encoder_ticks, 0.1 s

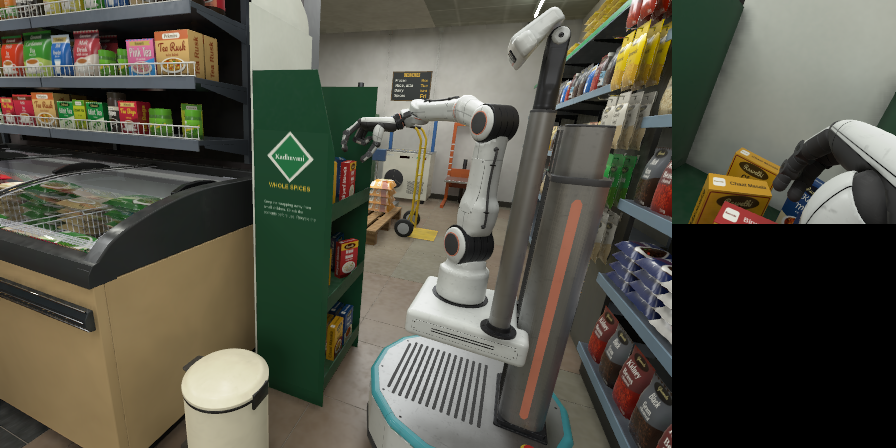R joints 47 -10 100 -96 -80 139, 542 -178 1000, 39 29 -88, 90 8 43, 64, tips 21 24 177, 34 109 178, 9 109 178, -14 57 94, -30 56 85. Torso joints 181. Camera -14 1073 1093, 43 -86 -28, -89 -46 5
2579,1935,3182,957,1139,3633,64,21,24,177,34,109,178,9,109,178,-14,57,94,-30,56,85,181

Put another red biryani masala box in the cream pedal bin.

2575,1942,3203,958,1158,3605,64,22,24,177,34,109,178,9,109,178,-14,57,94,-30,56,84,181
